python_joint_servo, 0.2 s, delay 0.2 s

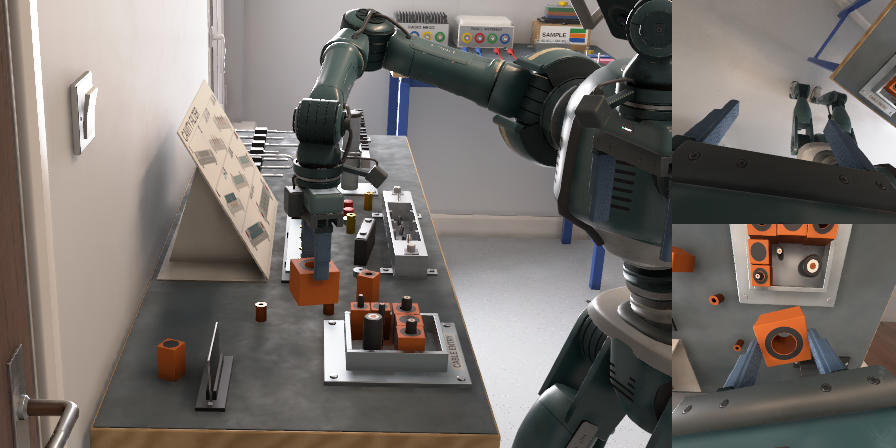R joints 110 39 -114 104 -78 77 65, 455 -171 144, 1 -1 -100, 8 100 -1, 59. L joints 6 121 26 123 -47 97 -138, 283 305 346, 0 0 -100, 0 -100 0, 110. Torso joints 415. Base. Camera 931 1109 696, -35 -87 -34, -93 36 3
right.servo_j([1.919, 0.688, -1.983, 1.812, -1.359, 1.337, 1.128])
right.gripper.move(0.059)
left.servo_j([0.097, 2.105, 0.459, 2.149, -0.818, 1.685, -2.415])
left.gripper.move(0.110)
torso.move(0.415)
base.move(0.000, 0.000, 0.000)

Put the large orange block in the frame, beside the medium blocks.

right.servo_j([1.955, 0.592, -1.989, 2.005, -1.357, 1.274, 1.634])
right.gripper.move(0.047)
left.servo_j([0.096, 2.105, 0.460, 2.150, -0.818, 1.684, -2.415])
